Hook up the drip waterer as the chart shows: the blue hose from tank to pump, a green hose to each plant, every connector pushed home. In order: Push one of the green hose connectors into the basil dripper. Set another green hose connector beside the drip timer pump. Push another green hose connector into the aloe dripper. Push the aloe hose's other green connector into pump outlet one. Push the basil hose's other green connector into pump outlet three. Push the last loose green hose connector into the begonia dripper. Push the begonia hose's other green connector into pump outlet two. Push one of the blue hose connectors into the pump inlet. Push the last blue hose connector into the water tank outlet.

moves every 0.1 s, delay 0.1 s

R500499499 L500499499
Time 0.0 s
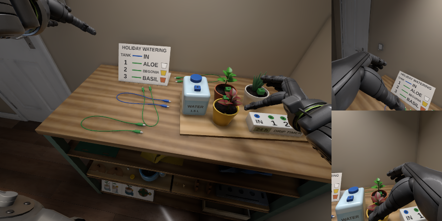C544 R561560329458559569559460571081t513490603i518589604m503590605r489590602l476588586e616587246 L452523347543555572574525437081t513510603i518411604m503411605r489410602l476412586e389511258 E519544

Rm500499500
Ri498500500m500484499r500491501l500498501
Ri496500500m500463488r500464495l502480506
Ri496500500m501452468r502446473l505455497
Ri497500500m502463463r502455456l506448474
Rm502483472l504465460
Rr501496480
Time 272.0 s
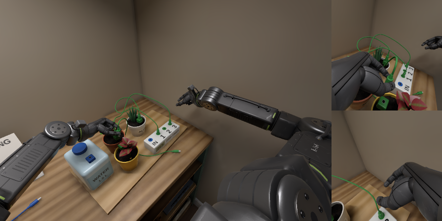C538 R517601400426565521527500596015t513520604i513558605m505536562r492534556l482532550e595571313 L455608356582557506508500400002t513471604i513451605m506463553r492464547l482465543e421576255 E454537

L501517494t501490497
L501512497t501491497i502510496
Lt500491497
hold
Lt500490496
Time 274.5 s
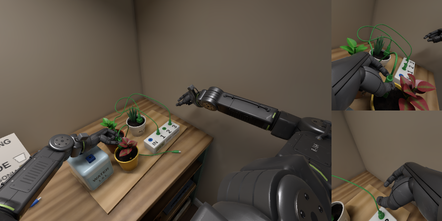C538 R517601400426565521527500596015t513520604i513558605m505536562r492534556l482532550e595571314 L455617354584554506507499400001t513471604i513451605m506463553r492464547l482465543e423582254 E454537

Lt503477490i504522489
Lt503475488i505524487
Lt503475489i505524488
Lt503476489i504523488
L500500498t503478490
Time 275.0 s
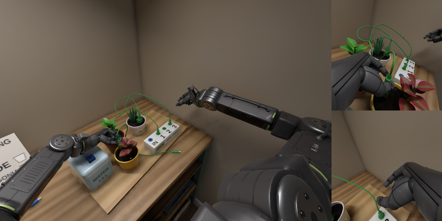C538 R517601400426565521527500596015t513520604i513558605m505536562r492534556l482532550e595571314 L455617354584554506507499400000t513470603i514452605m506463553r492464547l482465543e423582254 E454537

L500501497t503479491i504522490
L500502497t503480491i504521490
L499503496t502481492i503520491
L499503497t502482493i504519491
L500503497t501483494i503518492
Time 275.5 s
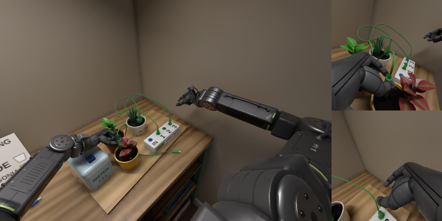C538 R517601400426565521527500596015t513520604i513558605m505536562r492534556l482532550e595571314 L455618354584554506507499400000t514470603i515452605m506463553r492464547l482465543e423583254 E454537

Lt501484494
hold
Lt501484494i503517493
Li503516493
hold
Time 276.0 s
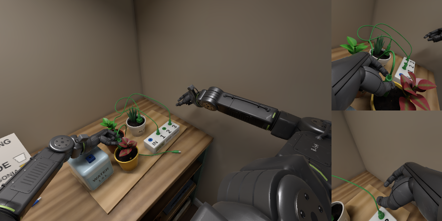C538 R517601400426565521527500596015t513520604i513558605m505536562r492534556l482532550e595571314 L455618354584554506507499400000t513470604i513452605m506463553r492464547l482465543e423583254 E454537

hold
L500500498
L500499498t501483493i503518492
hold
L500498498t501487495i502514494
Lt501495499i501505499
Lt500501500i500499500
